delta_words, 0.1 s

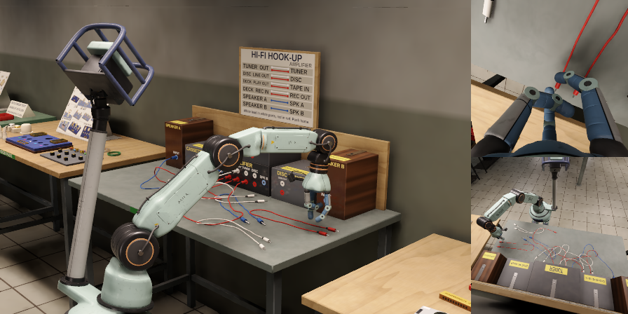R 251 680 1915, -11 99 -9, 81 14 57, 28, tips 0 29 103, 16 9 147, -17 9 147. Base. Camera 745, 0 24 97, 100 0 0

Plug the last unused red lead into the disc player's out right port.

R right 3 down 3 away 8 tipnear 3 ccw 18 tipleft 3 open 1t500499499i499501500m500500500 B500500500
